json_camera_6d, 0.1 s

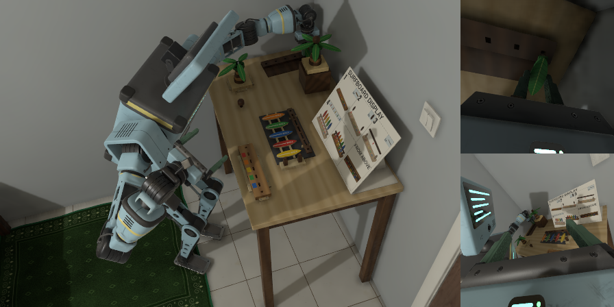R -63 -23 1301, 64 -57 51, 72 67 -17, 110. L 387 -510 2194, 12 70 70, 96 -27 10, 29. Base. Camera 1379, -10 -66 -74
{"right": {"position": [-0.063, -0.023, 1.301], "rotation": [0.247, -0.480, -0.842, 0.723, 0.669, -0.170], "gripper": 0.110}, "left": {"position": [0.387, -0.510, 2.194], "rotation": [-0.261, -0.661, 0.704, 0.958, -0.266, 0.105], "gripper": 0.029}, "base": [0.000, 0.000, 0.000]}

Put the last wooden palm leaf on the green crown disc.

{"right": {"position": [-0.063, -0.023, 1.301], "rotation": [0.249, -0.480, -0.841, 0.723, 0.670, -0.168], "gripper": 0.110}, "left": {"position": [0.374, -0.531, 2.161], "rotation": [-0.261, -0.660, 0.704, 0.958, -0.265, 0.106], "gripper": 0.000}, "base": [0.000, 0.000, 0.000]}
